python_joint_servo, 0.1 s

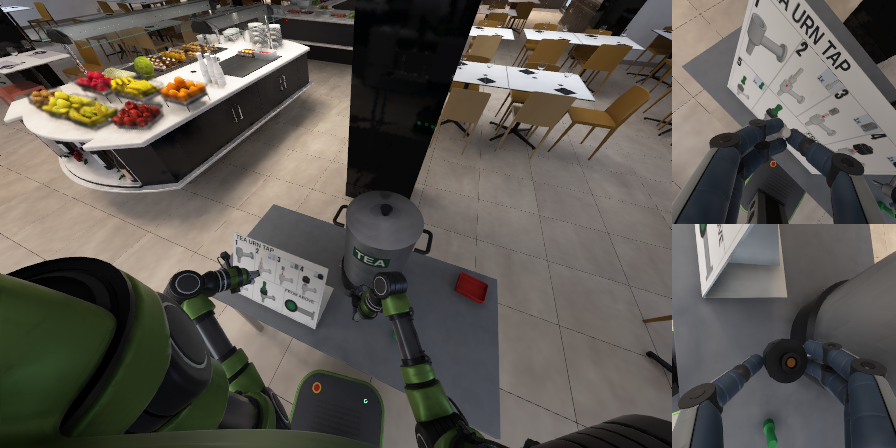R joints -25 -5 107 28 -109 35, 412 1 167, 36 27 -89, 93 -21 31, 43, tips 0 -31 145, 12 30 146, -12 29 147. L joints 52 -17 131 57 -103 80, 368 381 279, 43 8 -90, 49 -85 16, 0, tips 0 10 145, 12 -9 147, -12 -4 145. Torso joints 771. Base. Camera 106 18 991, 61 13 -78, 22 -98 0
right.servo_j([-0.433, -0.088, 1.863, 0.486, -1.897, 0.606])
right.gripper.move(0.043)
right.move_thumb(0.000, -0.031, 0.145)
right.move_index(0.012, 0.030, 0.146)
right.move_middle(-0.012, 0.029, 0.147)
left.servo_j([0.913, -0.292, 2.285, 0.987, -1.806, 1.404])
left.gripper.move(0.000)
left.move_thumb(0.000, 0.010, 0.145)
left.move_index(0.012, -0.009, 0.147)
left.move_middle(-0.012, -0.004, 0.145)
torso.move(0.771)
base.move(0.000, 0.000, 0.000)

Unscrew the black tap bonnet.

right.servo_j([-0.496, -0.135, 1.909, 0.487, -1.706, 0.977])
right.gripper.move(0.046)
right.move_index(0.012, 0.031, 0.146)
right.move_middle(-0.012, 0.030, 0.147)
left.move_thumb(0.000, 0.006, 0.143)
left.move_index(0.012, -0.001, 0.144)
left.move_middle(-0.012, -0.003, 0.145)
